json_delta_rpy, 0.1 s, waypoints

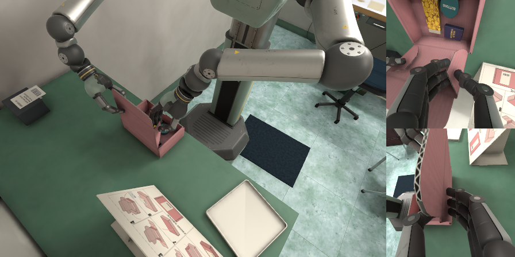R 637 -116 948, -4 73 -68, 100 4 -3, 3, tips 0 -21 144, 23 0 146, 0 -1 145, -23 -1 146. L 594 42 960, 44 -32 -84, 15 95 -28, 6, tips 0 16 146, 23 -10 147, 0 -9 146, -23 -9 146. Base. Camera 867 364 1577, -46 -30 -84, -63 78 7

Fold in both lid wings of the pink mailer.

{"right": {"position": {"x": -0.8, "y": 0.8, "z": -0.6}, "rotation": {"roll": 0.4, "pitch": 0.4, "yaw": 0.4}, "grip": 0.00, "thumb": {"thumb_x": 0.0, "thumb_y": 16.7, "thumb_z": -6.1}, "index": {"index_x": 0.0, "index_y": -7.9, "index_z": -4.2}, "middle": {"middle_x": 0.0, "middle_y": -6.1, "middle_z": -3.2}, "ring": {"ring_x": 0.0, "ring_y": -10.1, "ring_z": -5.7}}, "left": {"position": {"x": -2.8, "y": -6.1, "z": 2.8}, "rotation": {"roll": -7.1, "pitch": -3.9, "yaw": -4.8}, "grip": 0.15, "thumb": {"thumb_x": 0.0, "thumb_y": 7.0, "thumb_z": -2.0}, "index": {"index_x": 0.0, "index_y": -12.0, "index_z": -2.0}, "middle": {"middle_x": 0.0, "middle_y": -10.0, "middle_z": 0.0}, "ring": {"ring_x": 0.0, "ring_y": -10.0, "ring_z": 0.0}}, "base": {"forward": 0.1, "left": 0.2, "turn_left": 0.1}}
